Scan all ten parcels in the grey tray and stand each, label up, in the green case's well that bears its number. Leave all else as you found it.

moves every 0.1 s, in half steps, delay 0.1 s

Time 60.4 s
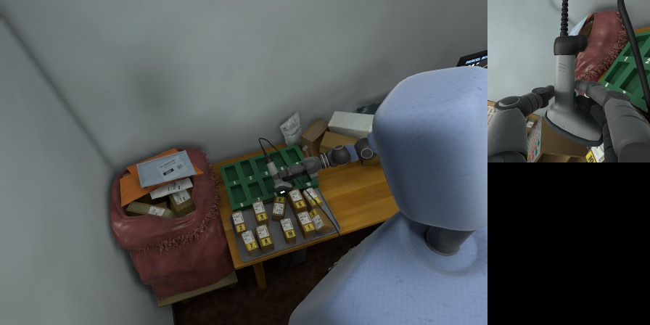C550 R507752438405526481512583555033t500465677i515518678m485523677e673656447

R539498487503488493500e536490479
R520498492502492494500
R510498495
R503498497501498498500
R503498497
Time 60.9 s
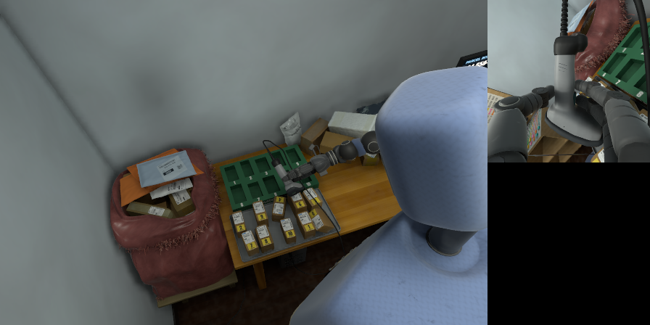C550 R513753436407530476512582557033t500465677i515518678m485523677e678654444

hold
hold
R500496496
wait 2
Rt500514496i500486495m500492498
Rt500511497i500488496m500495498
Rt500509498i500490497m500496499
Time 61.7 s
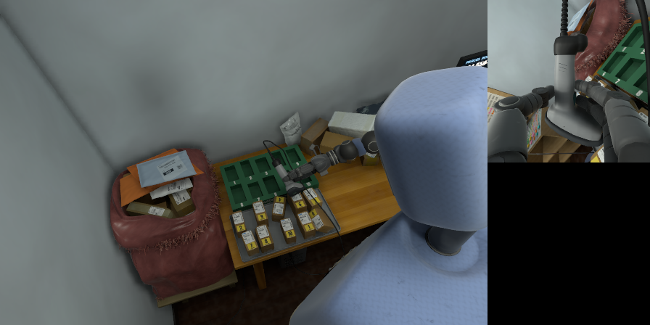C550 R514753436408530476512582557033t500465677i515519678m485524677e678654444

Rt500507498i500491497m500497499
Rt500506499i500492498m500498500
Rt500505499m500499500
Rt500505499i500493497
Rt500504499i500493497
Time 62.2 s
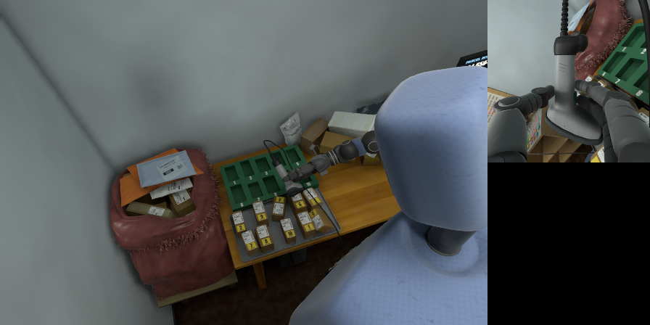C550 R514753436408530476512582557035t500465677i515519679m485526678e678654444

Ri500493498
Ri500494498m500498499
hold
Rt500504499
Rt500505499i500492497m500496499
Rt500510498i500488496m500492498
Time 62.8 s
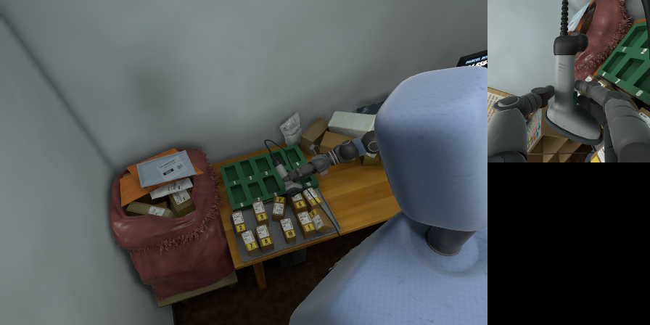C550 R514753436408530476512582557036t500464677i515519678m485526678e678654444

Rt500516496i500484494m500488496
Rt500517495i500483493m500488496
Rm500490497
Rm500491497
Rt500516496
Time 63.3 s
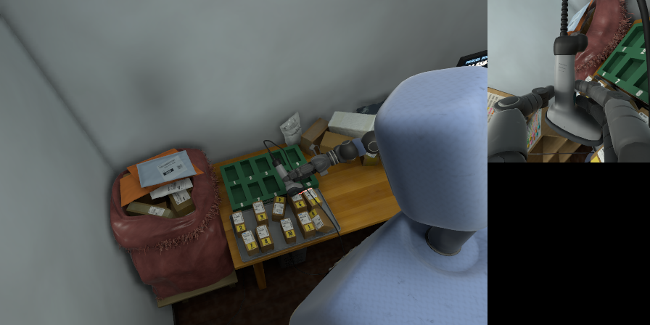C550 R514753436408530476512582557033t500465676i515519678m485523677e678654444

R500498496
R502498490
R504496482
R508496478501498498500
R509496476
R507496475
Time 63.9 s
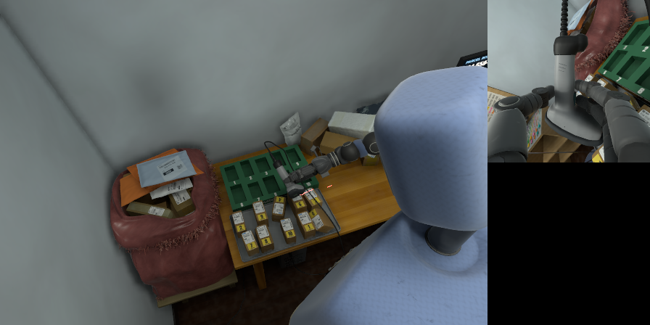C550 R515753433408530476512581557033t500465676i515519678m485523677e680654442

R503498474498500499500
R486500463494504498500
R465502451493508497500
R445504441489514496500e462524522
R440504439487514495500e455530524
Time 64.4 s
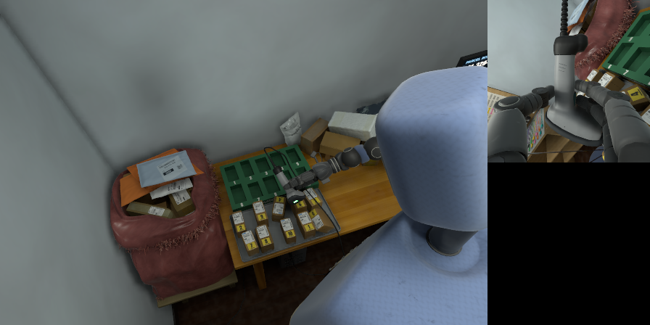C550 R511753424408531478515584553033t500465676i515519678m485523677e676658444

R452502452491512495500e464526516
R470502467494508498500
R485500482496504499500
R492498488498502499500
R494496493
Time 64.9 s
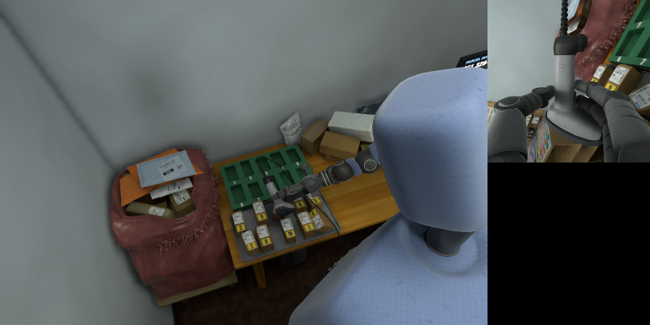C550 R502755415407533483522587545033t500465677i515519678m485523677e669662447

hold
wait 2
Rt500514497i500486495m500492498
Rt500511497i500488496m500495498
Rt500508498i500490497m500496499
Rt500507498i500491497m500497499
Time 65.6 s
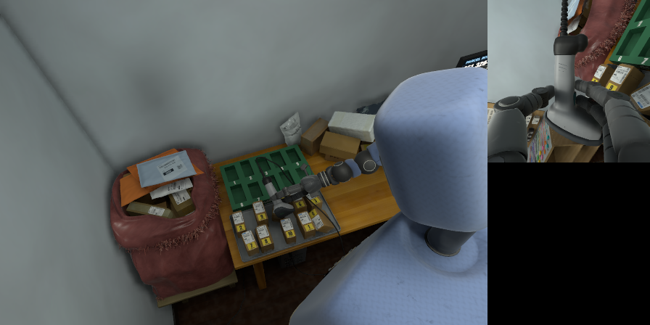C550 R501755415407532483522587545033t500465677i515519678m485524677e669663448

Rt500506499i500492497m500498499
Rt500505499
Ri500493498m500498500
Rt500504499m500498500
Ri500494498
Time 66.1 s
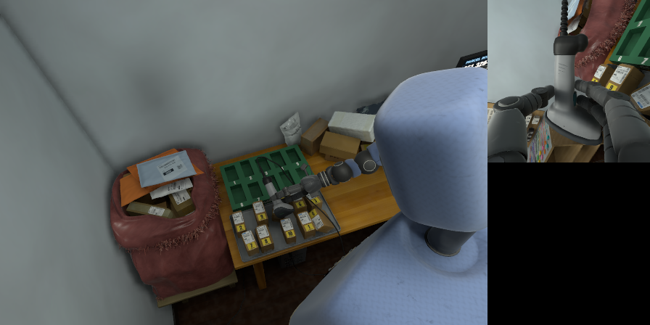C550 R501755415407532483522587545035t500464677i515519679m485526678e669663448

hold
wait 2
Rt500505499i500492497
Rt500510498i500488496m500492498
Rt500516496i500484494m500488496
Rt500517496i500483494m500488496
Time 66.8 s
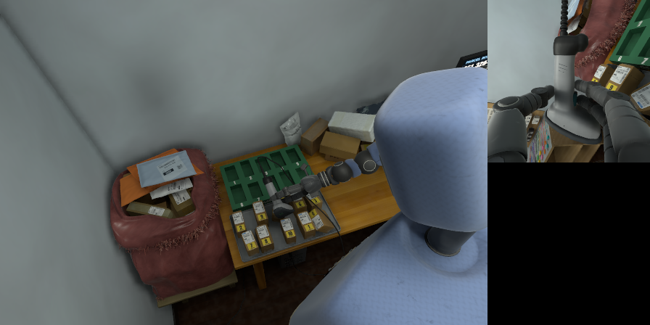C550 R501755415407532483522587545034t500465677i515519678m485525678e669663448

hold
hold
hold
R500496489
R503496480
R505496476499500497500
